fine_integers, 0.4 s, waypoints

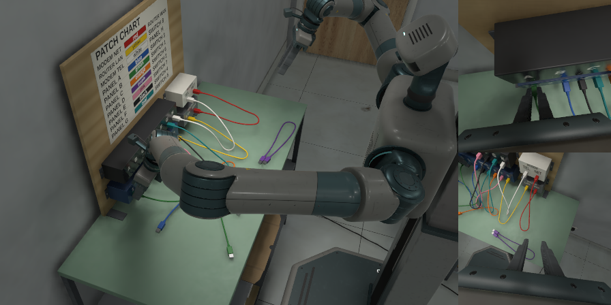R 470 -347 260, 36 10 -93, 25 -97 0, 34. L 757 229 72, 41 0 -91, 0 -100 0, 14. Base. Camera 211 977 1054, 24 -70 -67, -94 -34 2
46993,-34663,25970,-30072,-3871,-5846,3381,75735,22897,7163,30708,28,6591,1383,0,0,0

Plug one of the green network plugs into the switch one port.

47091,-34697,25922,-30078,-3871,-5837,3381,75791,22935,7146,30668,51,6844,0,70,9,0
